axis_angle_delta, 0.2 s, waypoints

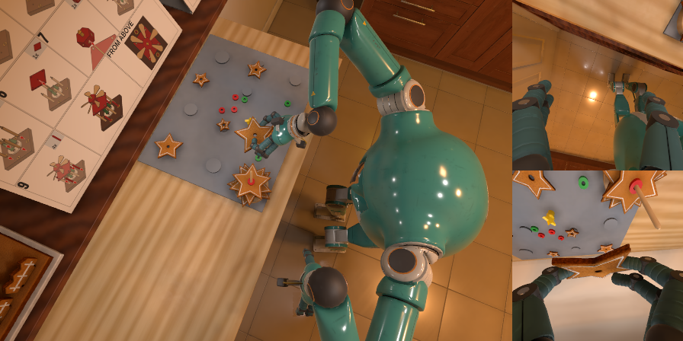R 487 -100 237, 65 -11 -75, 23 97 6, 54, tips 0 -40 138, 12 37 132, -12 25 129. L 325 296 229, 0 1 -100, 0 -100 -1, 126, tips 0 75 145, 12 -74 147, -12 -74 147. Base. Camera 468 273 1058, 1 -31 -95, -100 -10 2

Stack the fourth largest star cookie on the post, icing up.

right position: -0.5 3.8 0.5; rotation: 0.00 0.00 1.00 9.5; gripper: 3.9; thumb: 0.0 0.8 -0.1; index: 0.0 -1.2 -0.3; middle: 0.0 0.0 0.0
left position: 0.0 0.0 0.0
